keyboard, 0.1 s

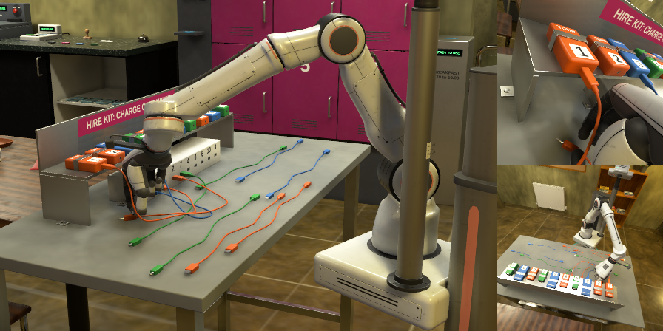R -277 565 1553, -10 99 -3, -36 0 93, 7, tips 24 46 154, 25 87 157, 9 62 106, -14 57 94, -30 55 85. Base. Camera 1401, 0 28 96, 100 0 0

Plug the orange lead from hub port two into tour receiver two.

> f5 x1
